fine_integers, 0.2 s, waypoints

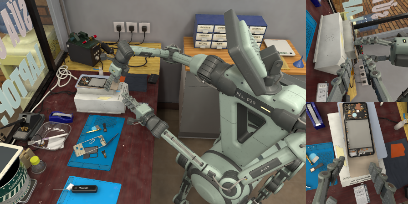R 312 -610 154, 13 -39 -91, -94 -34 1, 63. L 318 -491 138, -3 -100 0, 0 0 100, 27. Camera 790 231 910, -49 -55 -68, -75 66 0
31203,-60987,15387,23351,-16304,4943,6284,31780,-49082,13779,15720,-238,-308,2749

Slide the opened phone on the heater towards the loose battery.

31385,-61250,16287,23455,-16356,5040,8384,31778,-49055,13862,15721,-233,-306,2748
